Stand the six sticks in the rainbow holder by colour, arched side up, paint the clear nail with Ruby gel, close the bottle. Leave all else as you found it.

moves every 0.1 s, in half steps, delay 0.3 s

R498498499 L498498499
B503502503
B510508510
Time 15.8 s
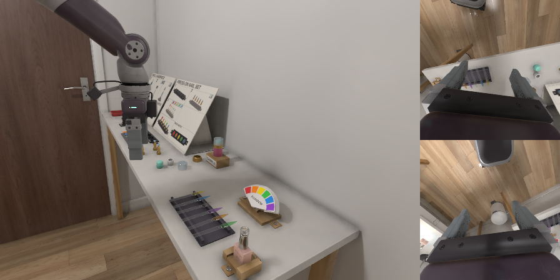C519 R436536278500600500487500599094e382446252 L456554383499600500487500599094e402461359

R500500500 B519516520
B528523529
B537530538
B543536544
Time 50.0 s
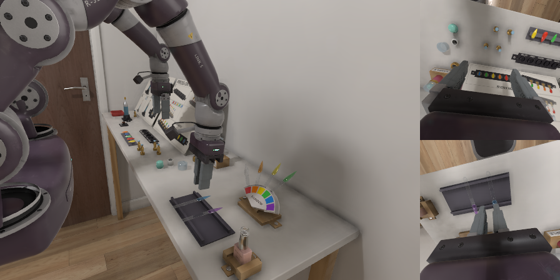C519 R496575381492600498452498588017e465467352 L452554475499600499450500587094e410461432

R494504498498498503500
R497498498
R498498499500500500500
R502506497
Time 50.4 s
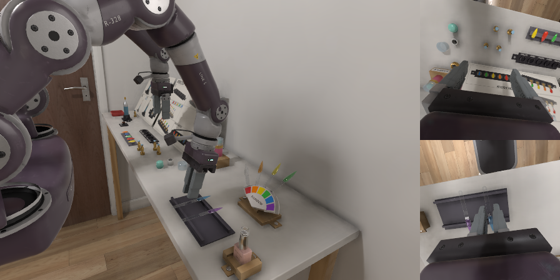C519 R489582382478597487449500586017e469474358 L452554475499600499450500587094e410461432

R503520492501498498500
R502526491
R499524494500498500500
R500516497
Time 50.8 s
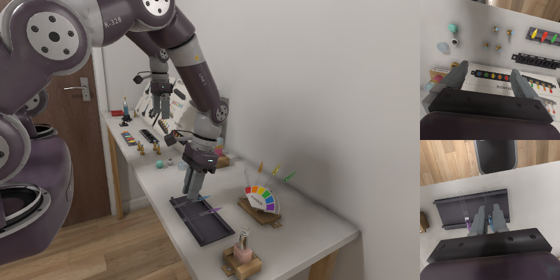C519 R489583381478597486448500586017e469475359 L452554475499600499450500587094e410461432

hold
hold
R498498499501500498490
hold
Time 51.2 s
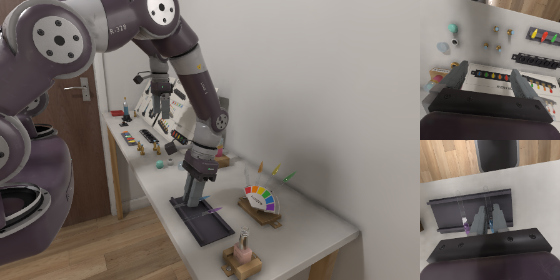C519 R489588381478596486447500585017e471478360 L452554475499600499450500587094e410461432

hold
hold
hold
hold
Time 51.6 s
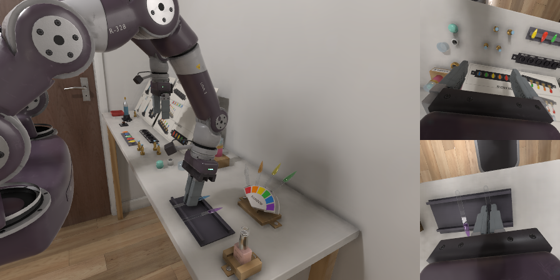C519 R489588381479597486447500585008e471478360 L452554475499600499450500587094e410461432

R500478497
R504456498503502500500
R526440495509508492500
R551436489515516484500
R572446482519520482500
R584460479520520480500
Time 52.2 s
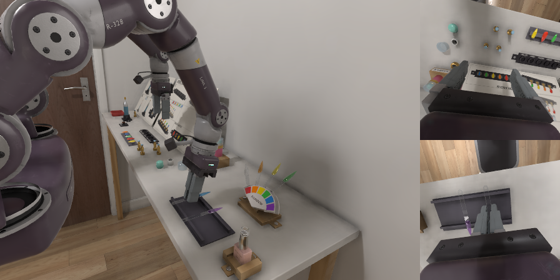C519 R489585381479597487447500585008e469475358 L452554475499600499450500587094e410461432

R590470481520520480500
R595474481519520479500
R596478480519520479500
R596480480520520477500
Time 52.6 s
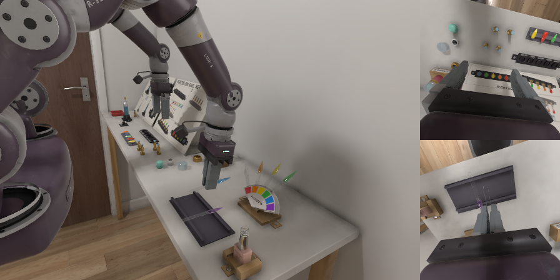C519 R503573378491600502459494591008e469467348 L452554475499600499450500587094e410461432

R597484481520520477500
R597488481520522477500
R598494484520522477500
R595500487520520477500
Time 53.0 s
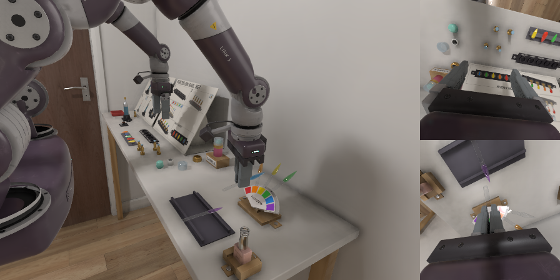C519 R521568374504599515470487594008e473467340 L452554475499600499450500587094e410461432

R582508495520520477500
R563514500519520479500e526522495 Le502504501
R533510500512512487500
R508504499505504494500
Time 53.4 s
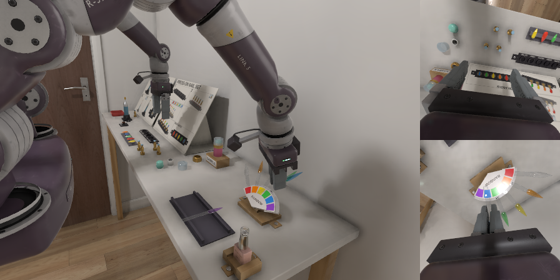C519 R542566371523594527482477596008e479471336 L452554475499600499450500587094e410461432

hold
R497498500
hold
R500502503500502497500
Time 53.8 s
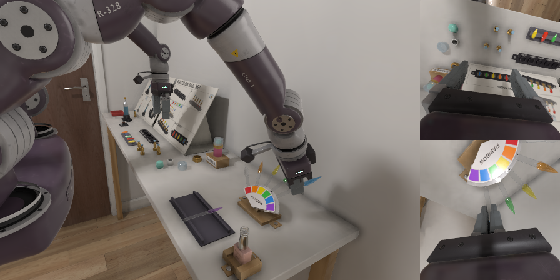C519 R554569370536587534489468594008e483474335 L452554475499600499450500587094e410461432

R504506505
R502508504
R500506503
R496506502
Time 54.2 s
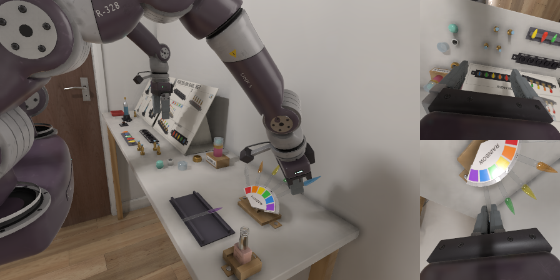C519 R554569371537587533489468594008e482474335 L452554475499600499450500587094e410461432

R490510503502498501500
R483514502500498503500
R479518504
R476518505499500502500
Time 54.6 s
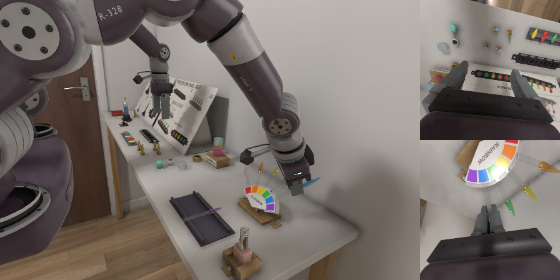C519 R554570371538587533489468594008e483475336 L452554475499600499450500587094e410461432

R476516502
R482510501
R489506502
hold
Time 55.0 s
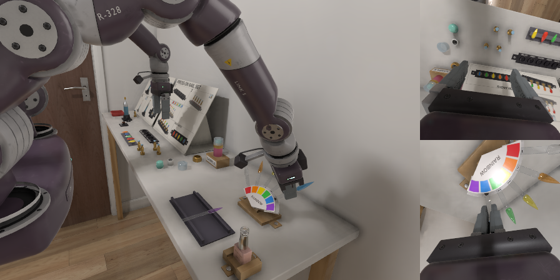C519 R550573372535587533489468594008e483475337 L452554475499600499450500587094e410462432

R496500499
hold
hold
R496500499500500500509
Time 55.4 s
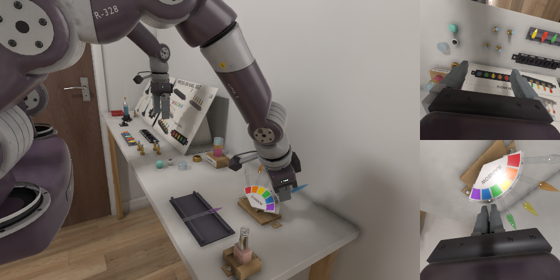C519 R548575373536587533489468594008e482475337 L452554475499600499450500587094e410462432

hold
hold
hold
R497496498
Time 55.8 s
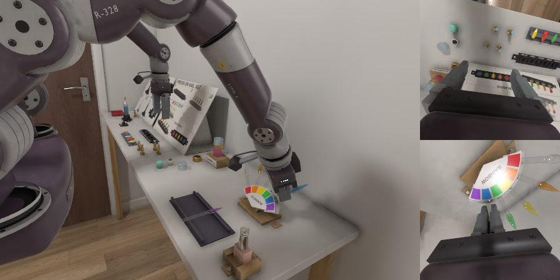C519 R548575373536587533489469594011e481475337 L452554475499600499450500587094e410461432

R486482492
R471468485499498502500
R448464486492490511500
R427470487483482519500
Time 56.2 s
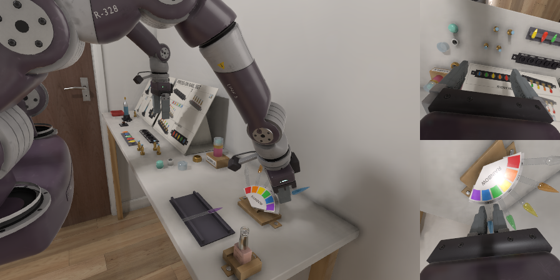C519 R547575373536587533489469594017e481475337 L452554475499600499450500587094e410461432

R413486489477478523500
R409498494476478525500
R408506495476478525500
R407510497476476525500
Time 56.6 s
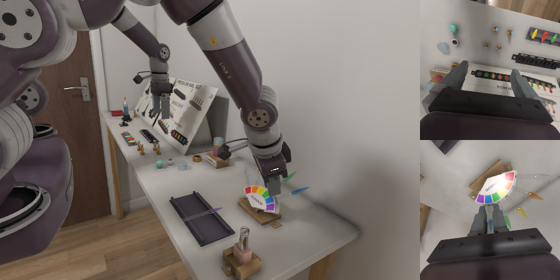C519 R537569370527591530485473595017e476467336 L452554475499600499450500587094e410461432

R408516498475476526500
R410522499475478526500
R414532500478478526500
R423540499478476526500
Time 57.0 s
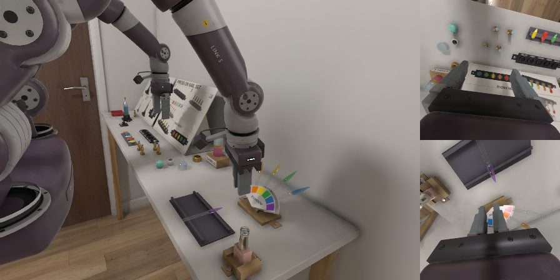C519 R518570369508598517472486595017e471463339 L452554475499600499450500587094e410462432

R442544496476476525500
R464540495477480523500
R481524495486488515500
R492508497
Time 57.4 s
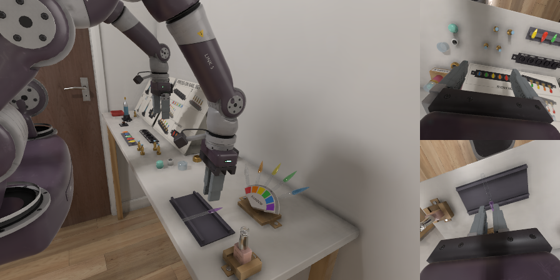C519 R501576370488599499458496591017e470467346 L452554475499600499450500587094e410462432

hold
hold
R502514494
R507528490
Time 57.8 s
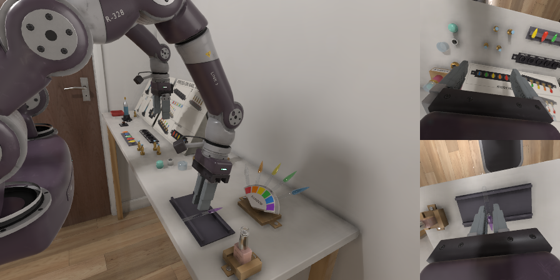C519 R496582369478597487450501587017e474473352 L452554475499600499450500587094e410461432

R506530492502500501500
R501522496
R497510498500500500500
hold
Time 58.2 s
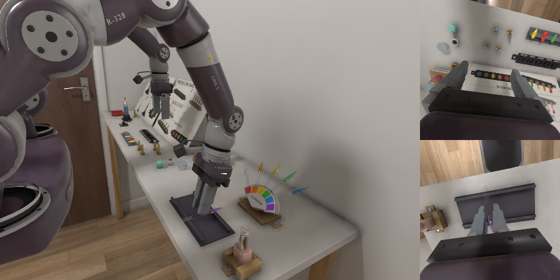C519 R497585368478597487450500587017e475475352 L452554475499600499450500587094e410462432

hold
R500498500500500500490
hold
hold
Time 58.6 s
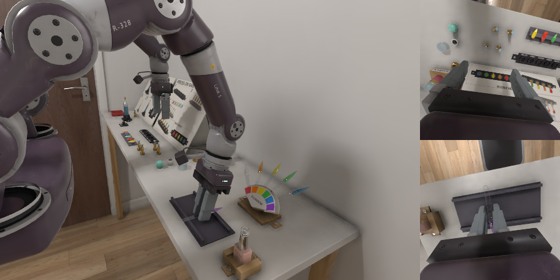C519 R497588368477597487450500587017e477477352 L452554475499600499450500587094e410461432

hold
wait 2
R498478499
R501456498501502498500
R515446496508512493500
